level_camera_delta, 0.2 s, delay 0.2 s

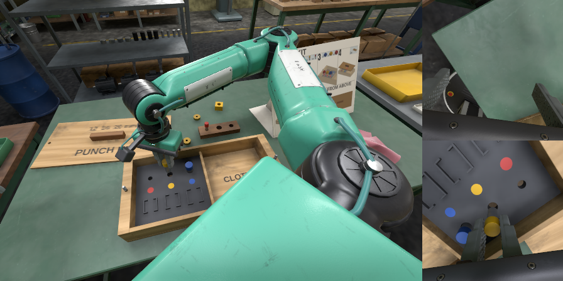R -127 429 292, 1 100 -1, -96 1 28, 19. L -468 348 117, 0 100 0, 39 0 92, 110. Base. Head -44 49. Camera 1326, 0 75 66, 100 0 0

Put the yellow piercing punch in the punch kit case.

R500510500500500501482 L500500500 B500500500 E501500
